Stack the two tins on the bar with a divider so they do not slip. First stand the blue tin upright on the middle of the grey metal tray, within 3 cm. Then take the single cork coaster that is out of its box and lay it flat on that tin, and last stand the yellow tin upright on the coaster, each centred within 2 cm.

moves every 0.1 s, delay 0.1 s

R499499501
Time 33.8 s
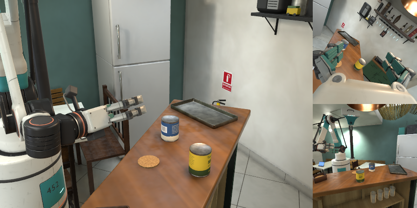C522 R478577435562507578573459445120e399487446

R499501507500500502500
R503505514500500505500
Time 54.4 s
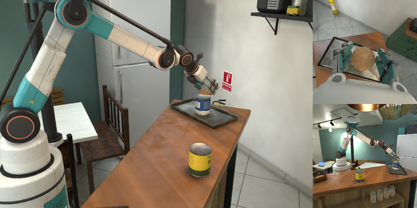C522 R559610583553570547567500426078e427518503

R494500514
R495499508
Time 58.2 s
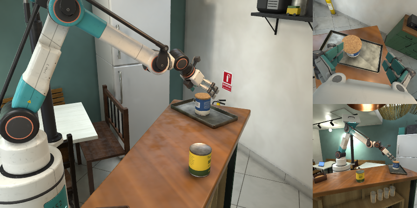C522 R555611567556570545562500422120e423514499

R498494447500507500500
R499496447500507500500
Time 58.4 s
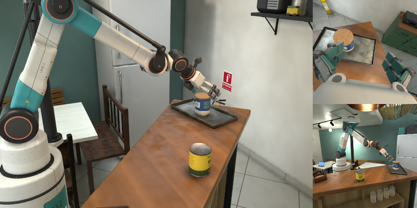C522 R555610555558570542558501419120e419512494

R500498446500507500500
R499499446499507499500
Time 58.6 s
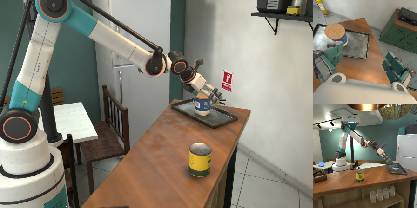C522 R555609544560570539554501416120e417510491

R499499446499508499500
R497500446500508500500
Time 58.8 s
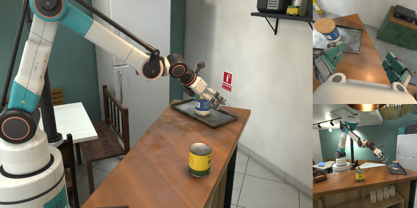C522 R555610532562569536549500413120e415509488

R496500446500508500500
R494500447500508499500
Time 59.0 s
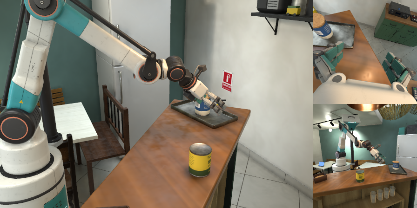C522 R555610520564569532544501410120e413508485

R492500447499508499500
R489499447499508500500
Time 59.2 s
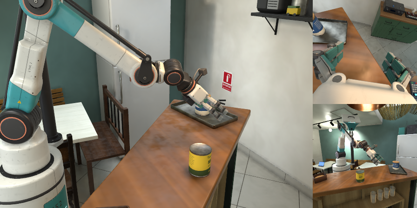C522 R554610508567569529539501408120e411507482

R485499448500508500500
R481498450500508500500
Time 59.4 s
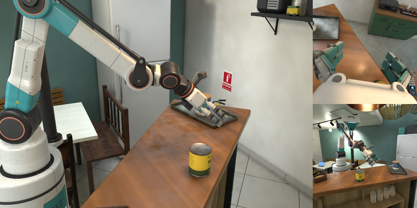C522 R551610496568569525533501406120e408506480

R476497452499508500500
R471498455499508499500
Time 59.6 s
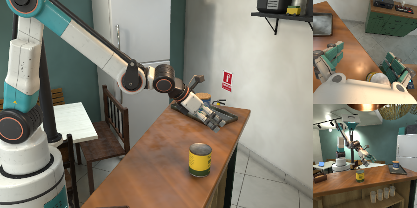C522 R547610485570569521528501404120e404505478

R466500458500508499500
R463504464500507500500
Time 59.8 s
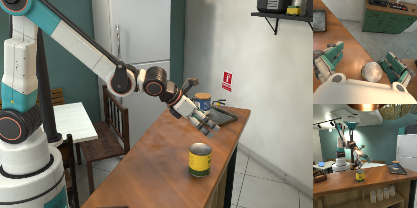C522 R540610475571568517522501402120e399504477

R462508470499507500500
R465510478499506500500
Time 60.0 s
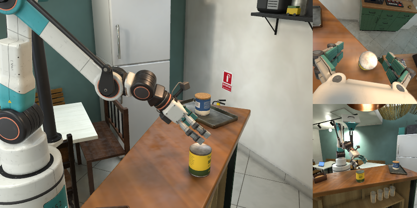C522 R532612468572568513517501401120e393503476

R469511485500504500500
R476510490500503500500
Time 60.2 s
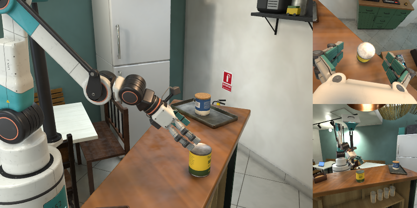C522 R525614464573568510513501401120e389503477

R483508493
R490504496
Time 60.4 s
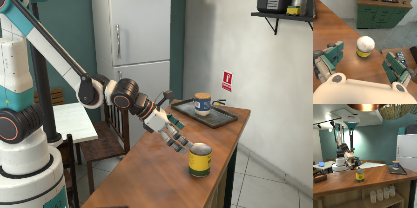C522 R520617462573567509511501401120e387502477

hold
hold
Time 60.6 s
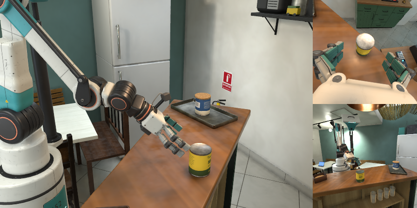C522 R519617461573568509511501401120e386502477

hold
hold
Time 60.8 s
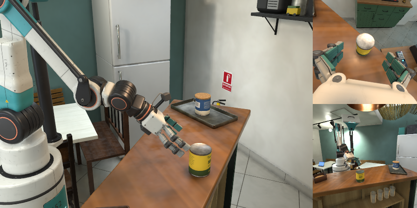C522 R519617461573568509511501401120e386502477

hold
R499499500
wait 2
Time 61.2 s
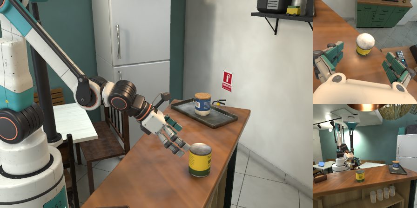C522 R519618461573568509511501401120e386502477

hold
R504505500500500500486
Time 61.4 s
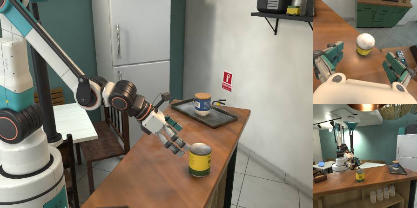C522 R519618461573568509511501401120e386502477

R511511501
R519517502
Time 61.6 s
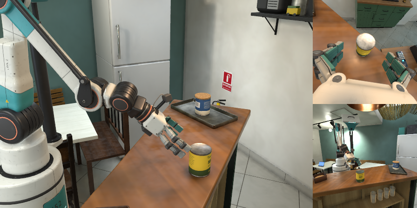C522 R520619462573568509511501401120e388503477

R522521503
R522520503
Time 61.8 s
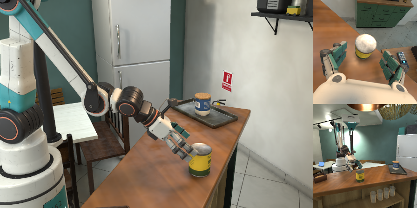C522 R526624462573568508511501401106e396504475

R520518503
R516515502
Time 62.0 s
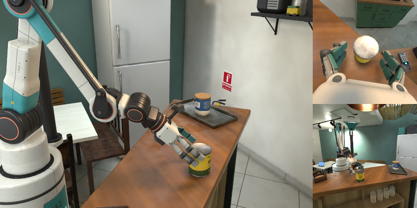C522 R531629463573568509511501401106e405506473

R512512501
R508508501
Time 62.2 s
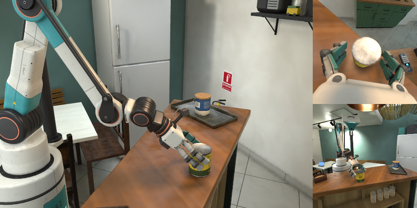C522 R535633463573568508511500401106e411508473

R505504501
R502501500
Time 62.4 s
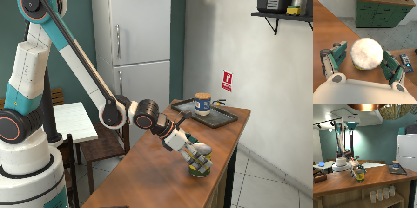C522 R537635464573568508511500401106e415509472

hold
hold
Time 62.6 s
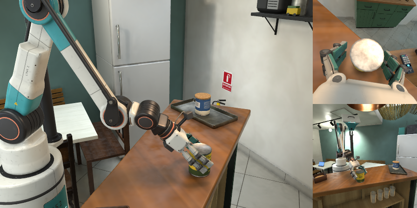C522 R537635464573568509511501401106e416510472

R498498499500501500460
R498498499500501500460
R498499499499500500460
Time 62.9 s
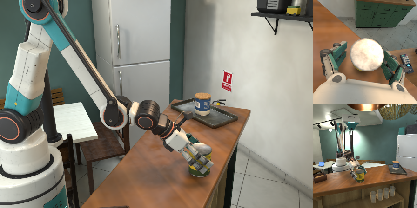C522 R537635464573568508510501401106e416510472

R499499499
R499498499500500500460
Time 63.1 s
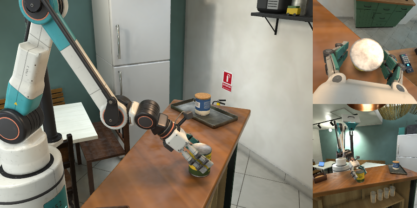C522 R537635464573568508510500401091e416510472

R499498499501500500490
R498498499500500500490
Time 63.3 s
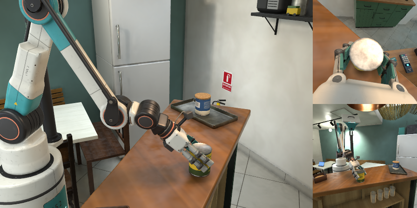C522 R537635464573568508511500401074e416510472

R498499500500500500490
hold
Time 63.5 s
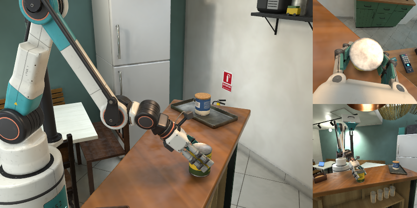C522 R537635464573568508511500401074e416510472

hold
hold
hold
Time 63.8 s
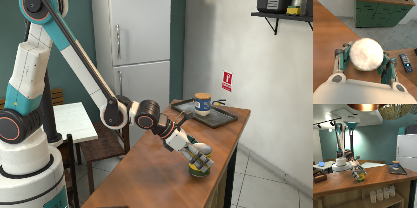C522 R537635464573568508510500401074e416510472

hold
R500491503500499500500
R502483508500498500500
